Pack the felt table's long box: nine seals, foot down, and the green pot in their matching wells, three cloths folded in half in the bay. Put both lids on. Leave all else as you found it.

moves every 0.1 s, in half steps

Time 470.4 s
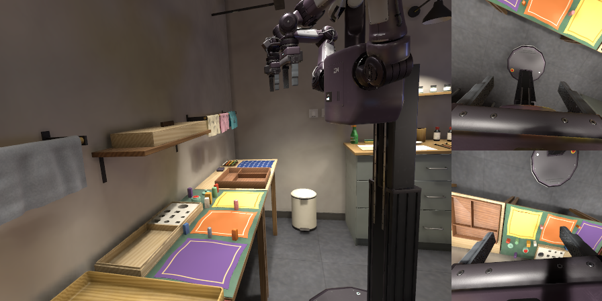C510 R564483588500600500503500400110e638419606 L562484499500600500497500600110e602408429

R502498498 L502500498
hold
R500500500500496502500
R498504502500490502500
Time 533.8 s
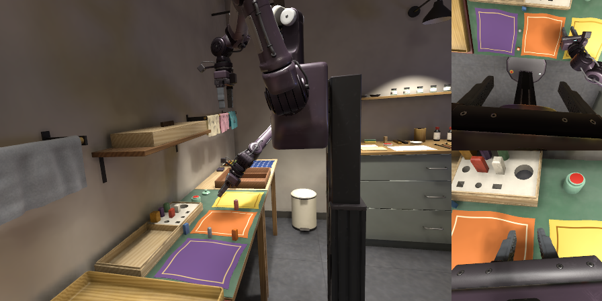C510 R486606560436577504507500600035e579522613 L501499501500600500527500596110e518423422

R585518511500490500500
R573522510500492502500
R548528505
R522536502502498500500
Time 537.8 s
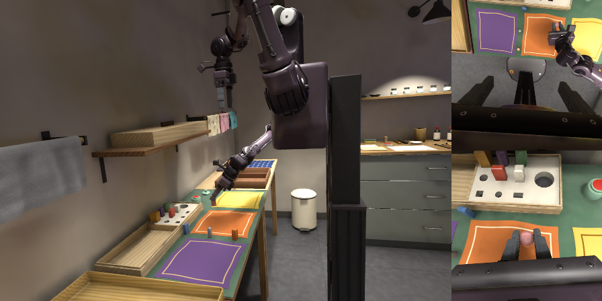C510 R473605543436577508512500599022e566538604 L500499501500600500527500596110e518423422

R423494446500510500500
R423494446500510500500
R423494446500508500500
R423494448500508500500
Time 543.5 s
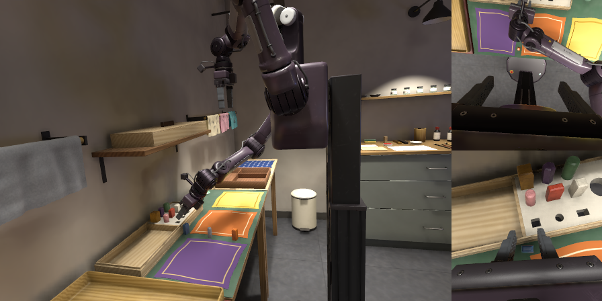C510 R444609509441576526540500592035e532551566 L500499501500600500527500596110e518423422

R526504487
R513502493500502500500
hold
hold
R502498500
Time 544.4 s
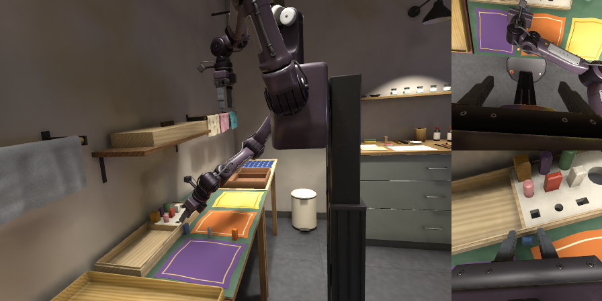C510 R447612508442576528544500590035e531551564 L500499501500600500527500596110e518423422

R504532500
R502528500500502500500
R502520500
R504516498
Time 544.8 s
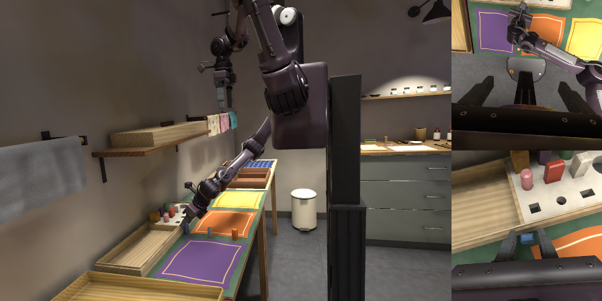C510 R447618508443577529545500589035e531551561 L500499501500600500527500596110e518423422

R504514500
R502508500
hold
hold
R502498500500500500465
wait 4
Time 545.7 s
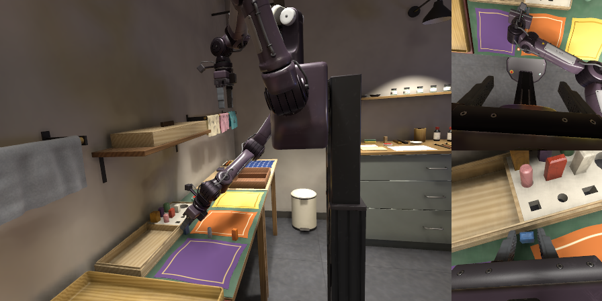C510 R447620507443577529545500589035e531552561 L500499501500600500527500596110e518423422

hold
hold
hold
hold
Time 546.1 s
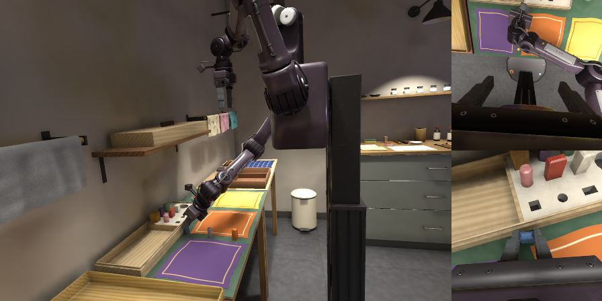C510 R447620507443577529545500589023e531552561 L500499501500600500527500596110e518423422

hold
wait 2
R502486500
R502472500
R502452500
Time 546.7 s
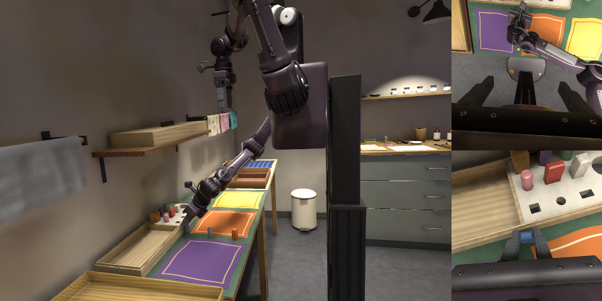C510 R447616507443577529545500589023e531551562 L500499501500600500527500596110e518423422

R503438506500498500500
R501440530500494500500
R500456560500490500500e533502552
R498478580500488500500e546504561
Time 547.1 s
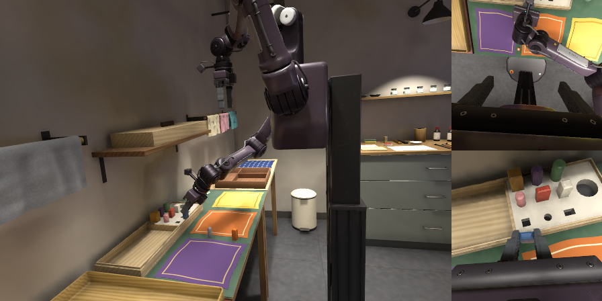C510 R447605516442577526540500592023e535551570 L500499501500600500527500596110e518423422

R496492590500488502500e550500560
R494498594500486502500
R495500588500486500500
R494502576500488500500
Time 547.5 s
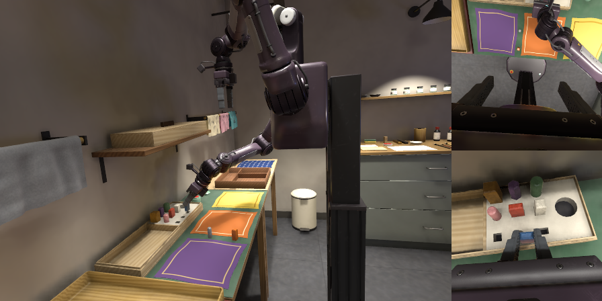C510 R446605536439577520531500595023e546551583 L501499501500600500527500596110e518423422

R491506561500490500500
R492512541
R496518522502498500500
R499520506
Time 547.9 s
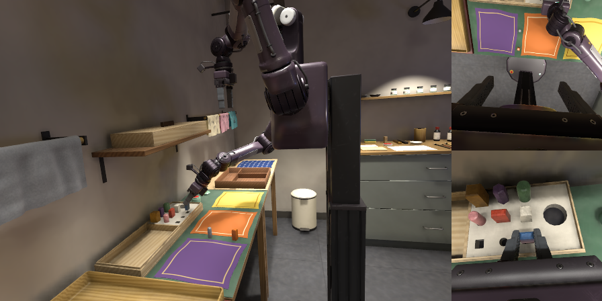C510 R444608544438577518527499596023e550550586 L500499501500600500527500596110e518423422

R500516500
hold
R502502498
hold
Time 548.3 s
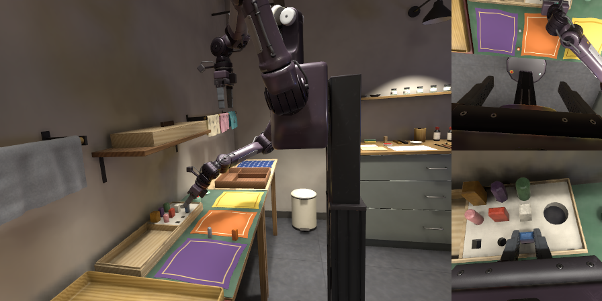C510 R444610544438577518527499596023e550549586 L501499501500600500527500596110e518423422

hold
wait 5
R500498498498498500500
R500500498
R502504498
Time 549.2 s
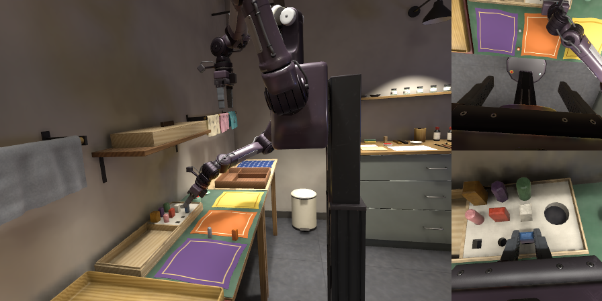C510 R444610544438577516526500597023e550550586 L500499501500600500527500596110e518423422

R502506498
R500510498
R500512498
R502512500500500502500
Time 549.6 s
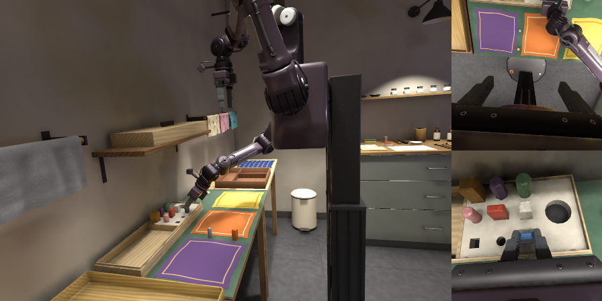C510 R444613544438577516526500597023e549550586 L500499501500600500527500596110e518423422

R502510500
R502510498
R502508498
hold
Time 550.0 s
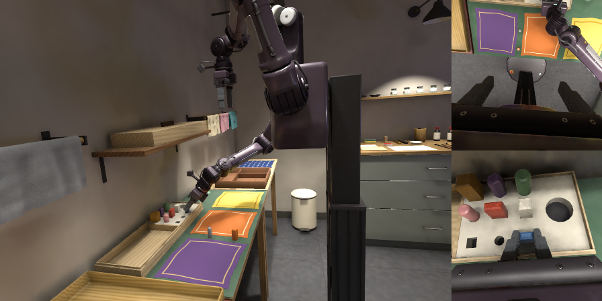C510 R444615544438576516526501597023e549550586 L500499501500600500527500596110e518423422

hold
hold
R502498498500500500510
hold
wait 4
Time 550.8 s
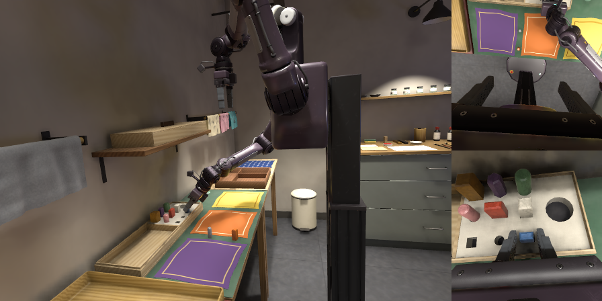C510 R444615544438577516526501597033e549550586 L500499501500600500527500596110e518423422

hold
hold
R502486498
R504474496
R513462487
